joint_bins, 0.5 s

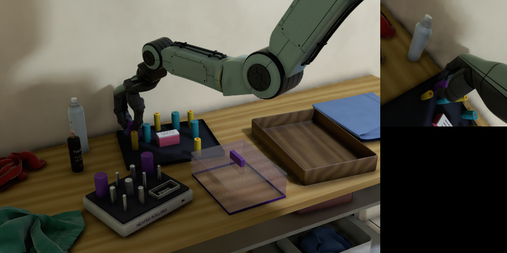R joints -12 26 66 -3 -55 5, 738 150 56, -1 0 -100, 99 13 -1, 19, tips 20 36 148, 31 73 150, 8 76 149, -13 48 76. Torso joints 646. Base. Camera -453 753 691, 75 -50 -44, -57 -82 -3

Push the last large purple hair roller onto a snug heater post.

120 119 193 124 72 133 7 128 130 127 128 126 128 128 127 127 128 129 124 128 128 128 128
